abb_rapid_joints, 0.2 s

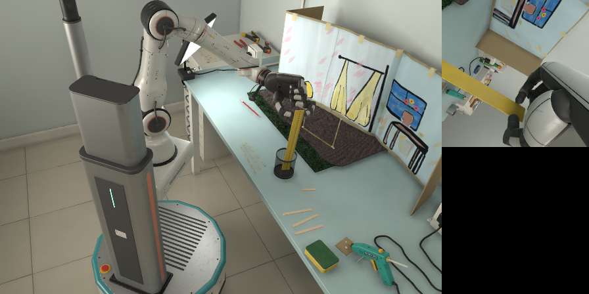R joints 42 4 127 -122 84 22, 203 -507 1048, -86 -49 -16, 49 -87 1, 13, tips 24 45 154, 24 94 156, 9 63 89, -14 61 80, -31 60 72. Torso joints 411. Camera -929 -663 1838, 71 28 -65, 38 -93 2
MoveAbsJ [42.2,3.6,127.2,-121.6,84.3,22.3], vmax, fine, tool0;
g_MoveTo 12.5;
Set_thumb [24.3,44.8,154.4];
Set_index [24.2,93.8,156.0];
Set_middle [9.2,63.4,89.4];
Set_ring [-14.4,60.6,79.6];
Set_little [-31.2,59.6,72.1];
Set_torso [411.4];

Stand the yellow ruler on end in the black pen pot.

MoveAbsJ [49.1,-0.8,128.6,-115.0,70.3,28.1], vmax, fine, tool0;
g_MoveTo 0.0;
Set_thumb [24.3,52.9,151.2];
Set_index [25.1,85.1,152.3];
Set_middle [9.3,63.5,89.4];
Set_ring [-14.7,61.0,79.4];
Set_little [-30.4,59.3,71.8];
